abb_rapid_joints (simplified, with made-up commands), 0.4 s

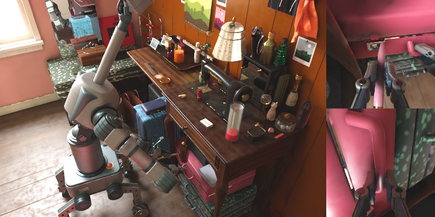R joints 76 42 -114 97 -39 -54 37, 528 -173 293, 81 23 -54, -55 -2 -83, 13. L joints 41 8 -71 97 -36 -72 -108, 474 -68 353, 78 -10 -62, -13 -99 0, 12. Torso joints 26. Base. Camera 72 -1133 1619, 26 74 -62, 93 -35 -3
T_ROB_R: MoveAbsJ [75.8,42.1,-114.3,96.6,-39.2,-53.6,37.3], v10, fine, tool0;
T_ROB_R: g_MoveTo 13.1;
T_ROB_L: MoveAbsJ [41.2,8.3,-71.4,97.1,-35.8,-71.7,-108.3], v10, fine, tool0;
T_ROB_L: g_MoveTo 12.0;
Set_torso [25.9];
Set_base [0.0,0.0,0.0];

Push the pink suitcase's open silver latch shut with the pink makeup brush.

T_ROB_R: MoveAbsJ [75.7,42.2,-114.4,96.7,-39.1,-53.6,37.1], v10, fine, tool0;
T_ROB_R: g_MoveTo 0.0;
T_ROB_L: MoveAbsJ [42.3,7.5,-69.9,97.4,-32.2,-73.3,-110.8], v30, fine, tool0;
T_ROB_L: g_MoveTo 0.0;
Set_base [0.0,0.1,0.0];
